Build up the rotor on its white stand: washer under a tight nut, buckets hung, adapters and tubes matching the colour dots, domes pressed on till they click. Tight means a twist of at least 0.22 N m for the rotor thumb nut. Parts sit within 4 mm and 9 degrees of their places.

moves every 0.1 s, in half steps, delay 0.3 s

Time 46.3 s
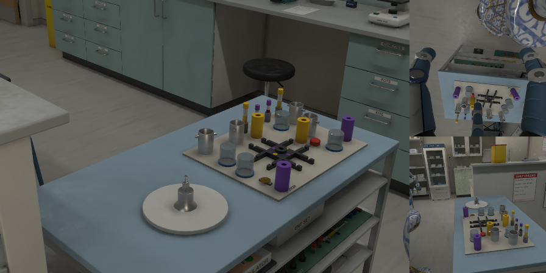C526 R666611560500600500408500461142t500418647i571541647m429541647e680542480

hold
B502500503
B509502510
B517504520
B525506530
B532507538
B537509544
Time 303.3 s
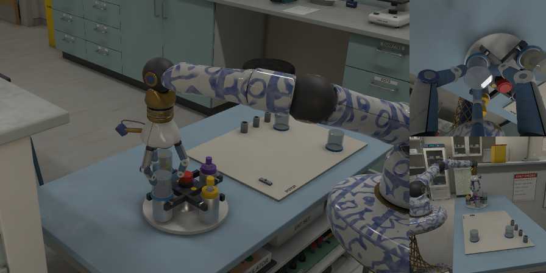C526 R476658521501600501558498581041t500472645i524515645m474514645e551595487

Rt500499499m499501499
Rt500499499i501501499m499501499
Rt500495500i505502500m497502500
Rt500493501i506503500m495503500
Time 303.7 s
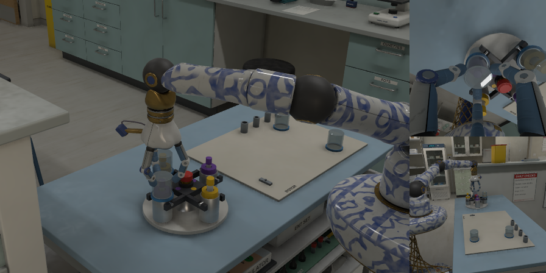C526 R476658521501600501559498581047t500470645i526517646m472516646e551595487

Rm496503501
Rt500497501i503501500
hold
hold
R502486501
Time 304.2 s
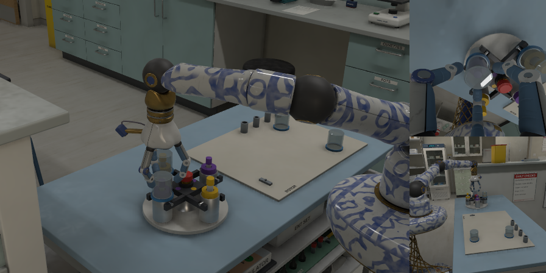C526 R476658521501600501559498581059t500463646i532519646m467519646e551595487

R505472504t500498501i501500501m499501500
R521462517
R542456533t500499500
R563462550e527458486
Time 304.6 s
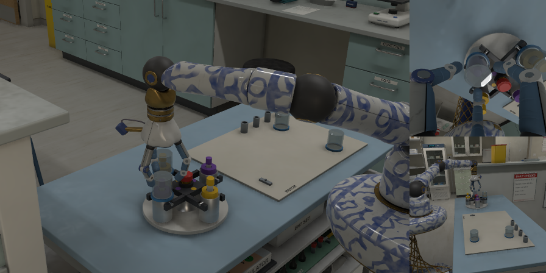C526 R477655521501600501559498581060t500462646i533519646m467519647e551593487

R576476560e529460485
R580486564e529460490
R584492566e527464495
R584498566e522468500
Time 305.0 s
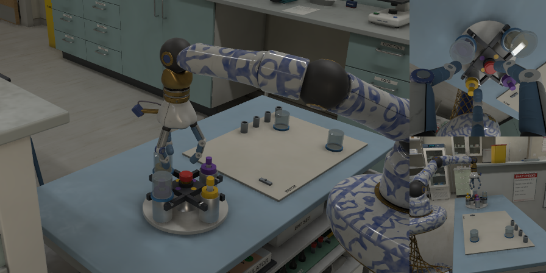C526 R489648531500600501558499581062t500461646i534519647m466520647e557584484

R586502567501500498500e520470505
R584504566e515472510
R584506566e513476515
R584508566501500498500e510478520
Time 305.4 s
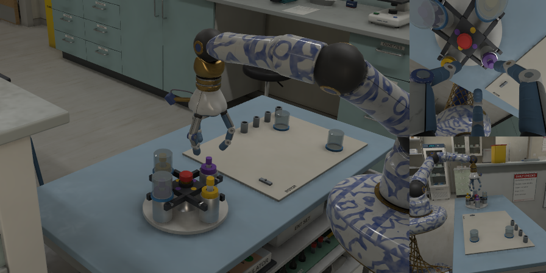C526 R508647545500600500558500581062t500461646i534519647m466520647e563576484

R584508566e509480524
R583510568e504480529
R585512569e502482534
R584512566e502482538
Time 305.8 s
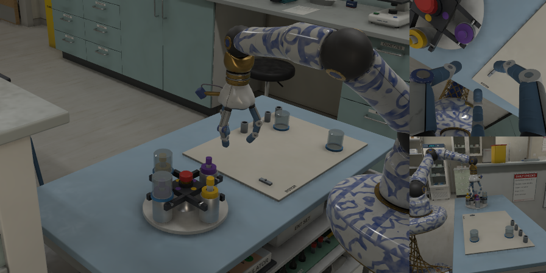C526 R526649559500600500558500581062t500461646i534519647m466520647e566571489

R582512565e500484542
R584514566e499486548
R584514566e498488555
R582514565e497492558
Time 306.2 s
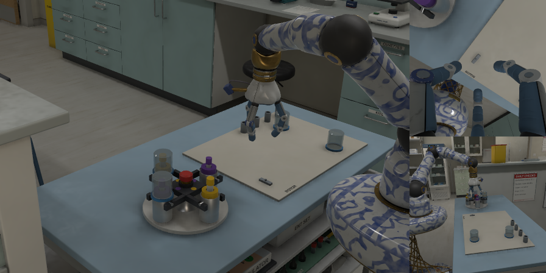C526 R545652573500600500558500581062t500461646i534519647m466520647e566566497

R582516565e499494564
R582518565e501496567
R582516565e502498572
R581518563e502500574
